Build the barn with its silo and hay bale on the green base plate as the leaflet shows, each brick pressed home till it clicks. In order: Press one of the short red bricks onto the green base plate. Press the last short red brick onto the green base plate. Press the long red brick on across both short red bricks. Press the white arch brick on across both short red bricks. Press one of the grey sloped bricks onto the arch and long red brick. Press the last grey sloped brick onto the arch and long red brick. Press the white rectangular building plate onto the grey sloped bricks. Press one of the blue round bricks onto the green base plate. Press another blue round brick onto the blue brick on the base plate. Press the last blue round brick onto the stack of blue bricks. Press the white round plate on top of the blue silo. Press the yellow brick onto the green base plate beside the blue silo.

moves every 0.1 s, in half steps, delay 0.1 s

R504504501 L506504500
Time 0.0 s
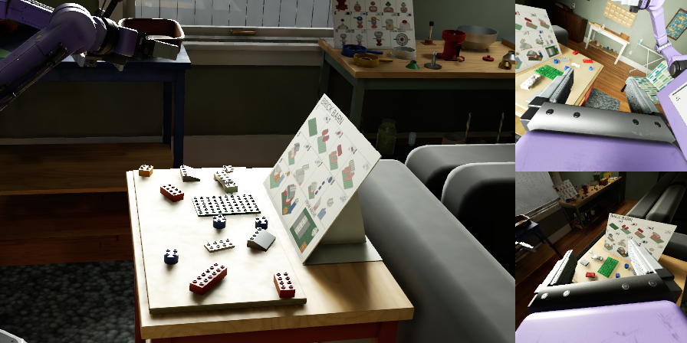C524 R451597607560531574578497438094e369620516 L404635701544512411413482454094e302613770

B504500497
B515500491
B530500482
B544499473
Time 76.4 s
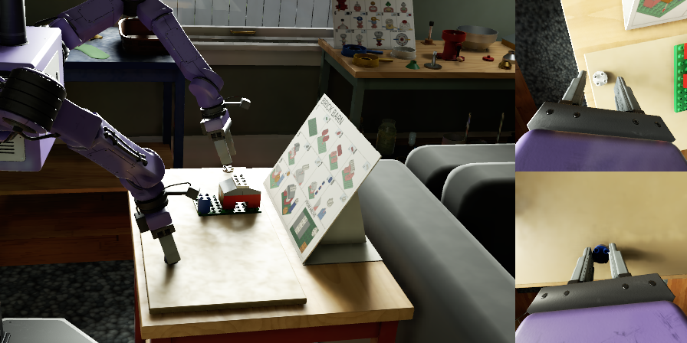C524 R463705586530595509528500404030e410601527 L489700710533594495485500401051e415600752

R514446554500494500500
R522442591500490500500
R529446620500486500500e562454578
R533452639500484500500
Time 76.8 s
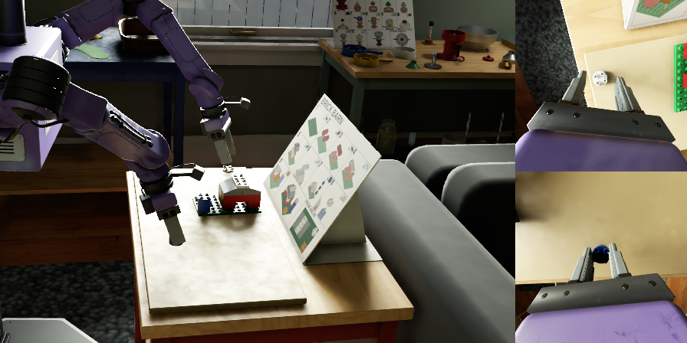C524 R466696597530595509531500405030e415596534 L489700710533594496485501401051e415600752

R535458652500482500500
R536466658502482501500
R534476659503482500500
R534484656503482500500
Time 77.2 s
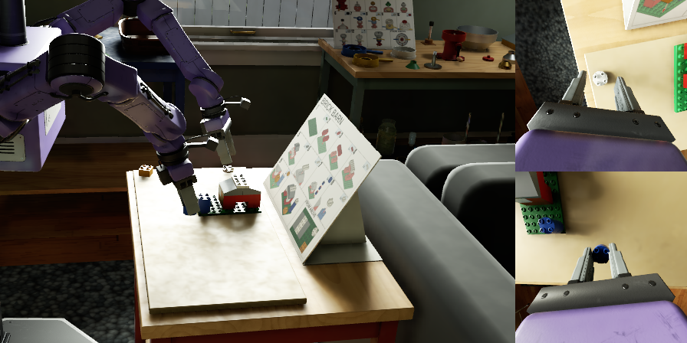C524 R472690621528595511540499408030e428591552 L489700710533594495485501401051e415600752

R532494647503484500500
R527506619503486500500
R519518585
R512524550501494498500
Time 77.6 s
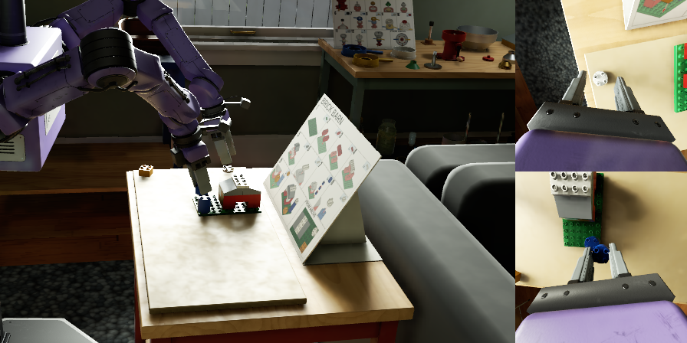C524 R476690641527595514547500412030e436594567 L489700711533594495485500401051e415600752

R506524524
R503518508
hold
hold
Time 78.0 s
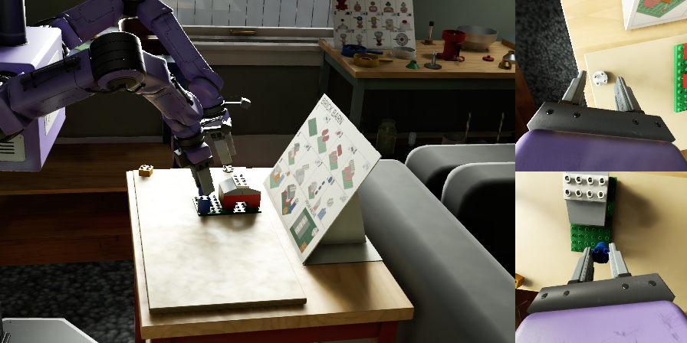C524 R477693644527595515548500412030e438595570 L489700710533594495485500401051e415600752

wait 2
R498508499
R497514497
R498514499
R501510498
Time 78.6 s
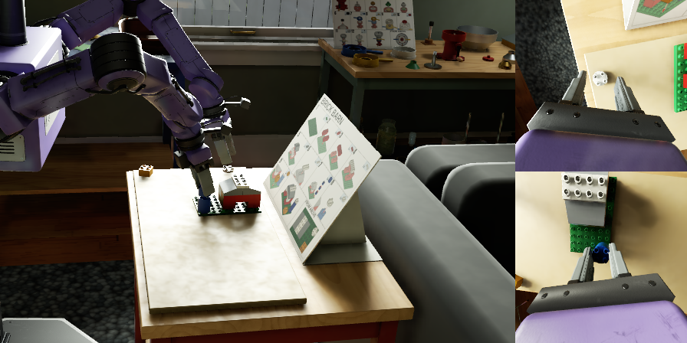C524 R477694644527595515548500412030e438596570 L489700710533594495485500401051e415600752

R502506501
R499504502
hold
R500506497
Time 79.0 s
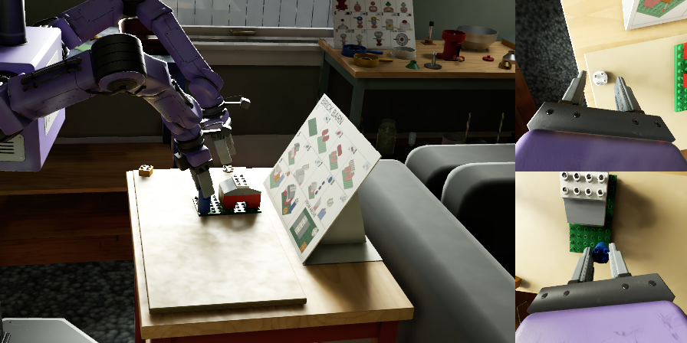C524 R477694644527595515548500412030e439596570 L489700710533594495485500401051e415600752

R500506500
R502506501
R502508501
R500512500
R500520500
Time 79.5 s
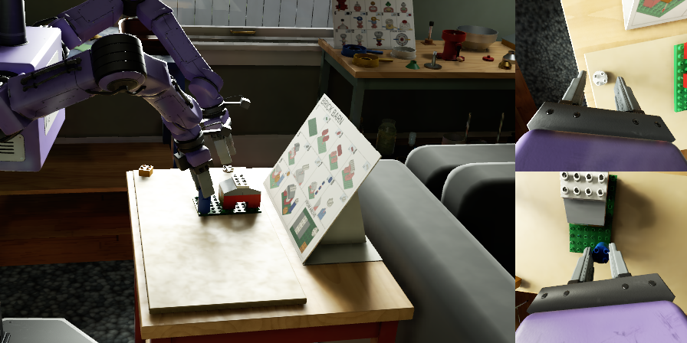C524 R477694644527595515548500412030e439596570 L489700710533594495485500401051e415600752

R500526500499500502500
R500530500
R500530500499500504500
hold
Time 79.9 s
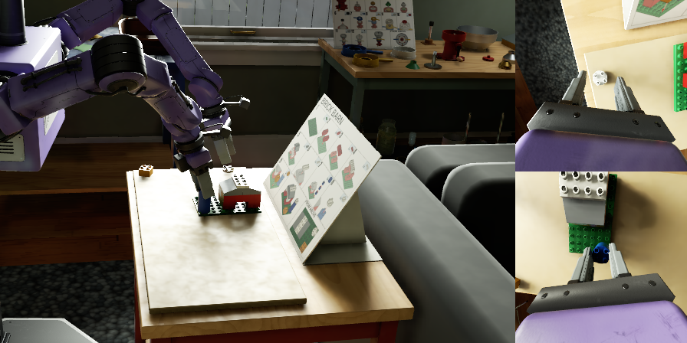C524 R477695644528595515548500412030e439597571 L488700710533594495485501401051e415600752

hold
hold
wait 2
R500516500499500502500e499496504 L504512501
R500506500500500500500e496490502 L507520501
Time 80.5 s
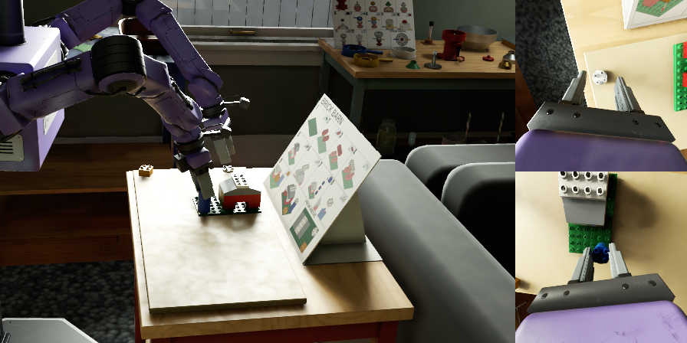C524 R477695644527595515548500412030e439597571 L488700710533594495485501401051e415600752

R500504500 L510534501
R500504500500500500513 L510540501498498499500
L508538499
L506532500
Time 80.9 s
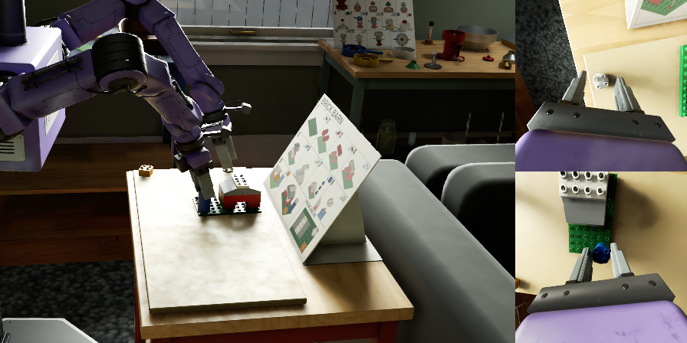C524 R477696644527595515548500412043e439596571 L490705710533594495486500401051e417603751

L504522498
L501512498500500500466
hold
hold
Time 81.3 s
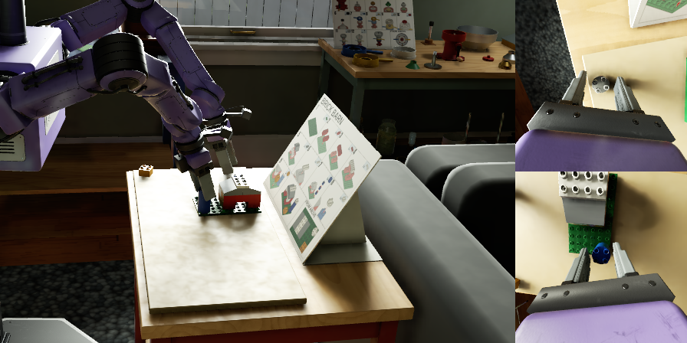C524 R477695644527595515548500412043e439596571 L490708710533594495486500401030e418604750

hold
R500500500
R500488500 L498492499
R500470497 L498478493
R495446485 L495458475500502500500e491472492
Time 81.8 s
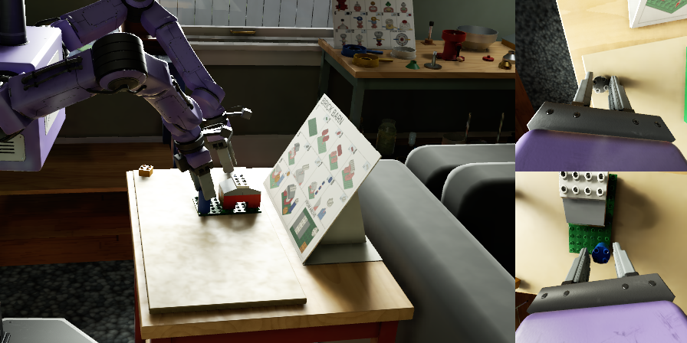C524 R477694644527595515548500412043e438595571 L490706710533594495486500401030e418603751

R489428467 L489446448500504500500e493460481
R479428429501500498500 L482440413500506500500
R471440393501500498507 L477442385500506500500
R464458361501500498500 L473446366500508500500
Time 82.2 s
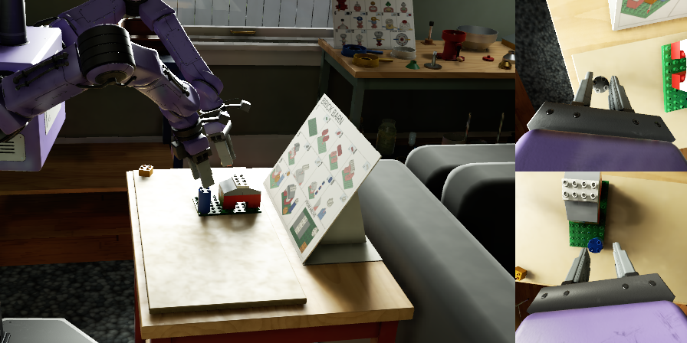C524 R475683635528595515548500412050e431590560 L488697699534594494483500401030e418597746

R459472346501500498500 L472450357500508500500
R456486340501500498500 L471456353500508500500
R453496346501500498500e375534363 L471462353499508502500
R459504373 L469470352499508502500
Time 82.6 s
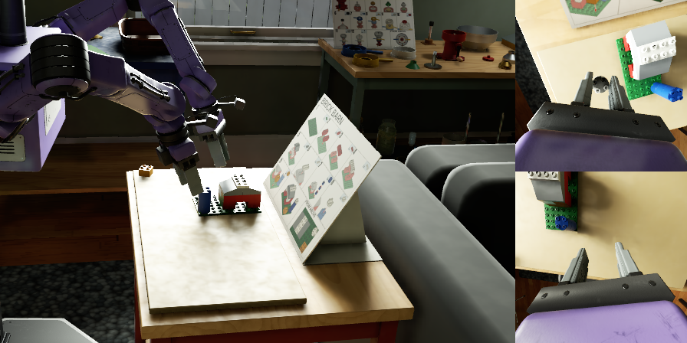C524 R469678611530594516548500412050e414592536 L484690677533594493479500402030e422592735

R469506404 L471476350499510502500e523484406
R480506443 L471482353500510500500
R491506471 L474490364500508500500
L478502391498506499500
